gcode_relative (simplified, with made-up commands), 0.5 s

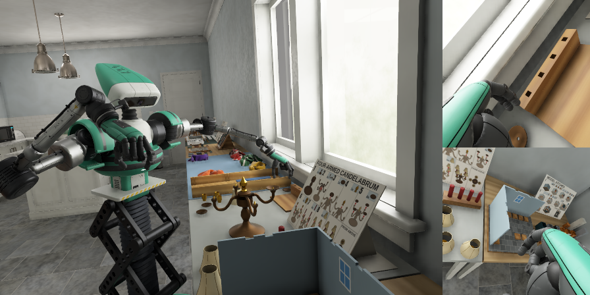R 436 -335 384, -1 0 -100, 98 18 -1, 40, tips 15 9 117, 15 85 118, 6 43 74, -10 40 66, -22 39 59. L 476 615 108, -1 0 -100, -96 -29 1, 66, tips 15 -6 125, 23 -87 125, 7 -87 125, -10 -40 66, -21 -39 59. Base. Camera 1044 -833 538, -54 83 -16, 84 54 -8

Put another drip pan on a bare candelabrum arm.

T1 G91 G1 X0.0 Y0.0 Z0.0 A0.0 B0.0 C0.0 S40.6
T2 G91 G1 X-12.6 Y42.8 Z-35.0 A0.3 B-0.2 C7.1 S66.8
